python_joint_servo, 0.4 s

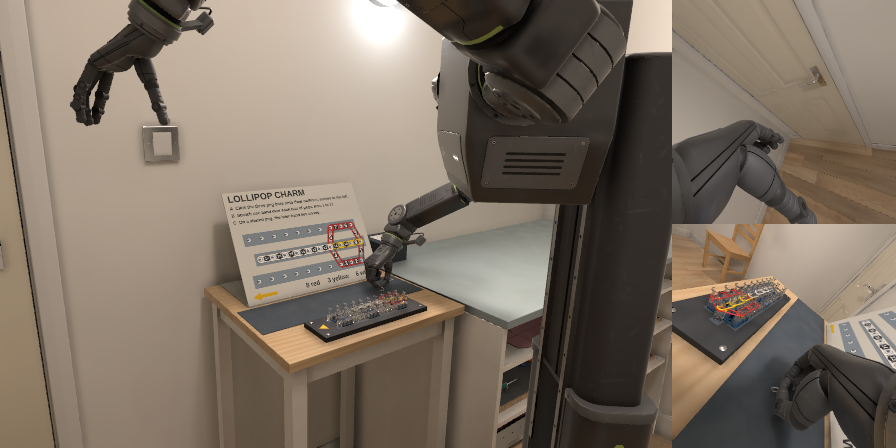R joints -42 45 24 76 105 -57 -92, 206 -506 9, -5 6 -100, 79 61 0, 0, tips 14 35 91, 16 44 93, 6 37 60, -8 34 53, -18 33 49. L joints 123 28 -112 98 83 -67 72, 568 70 461, 0 0 -100, -100 0 0, 81, tips 13 10 103, 18 -89 104, 3 -89 105, -11 -90 102, -24 -88 86. Torso joints 860. Base. Camera 238 682 466, 7 -97 -23, -100 -8 1
right.servo_j([-0.732, 0.780, 0.422, 1.327, 1.833, -0.996, -1.603])
right.gripper.move(0.000)
right.move_thumb(0.014, 0.035, 0.091)
right.move_index(0.016, 0.044, 0.093)
right.move_middle(0.006, 0.037, 0.060)
right.move_ring(-0.008, 0.034, 0.053)
right.move_little(-0.018, 0.033, 0.049)
left.servo_j([2.154, 0.486, -1.958, 1.715, 1.448, -1.169, 1.265])
left.gripper.move(0.081)
left.move_thumb(0.013, 0.010, 0.103)
left.move_index(0.018, -0.089, 0.104)
left.move_middle(0.003, -0.089, 0.105)
left.move_ring(-0.011, -0.090, 0.102)
left.move_little(-0.024, -0.088, 0.086)
torso.move(0.860)
base.move(0.000, 0.000, 0.000)

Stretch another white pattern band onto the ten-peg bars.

right.servo_j([-0.792, 0.792, 0.470, 1.396, 1.835, -0.998, -1.558])
right.move_thumb(0.015, 0.043, 0.087)
right.move_index(0.018, 0.035, 0.087)
right.move_middle(0.006, 0.037, 0.055)
right.move_ring(-0.008, 0.034, 0.051)
right.move_little(-0.017, 0.033, 0.046)
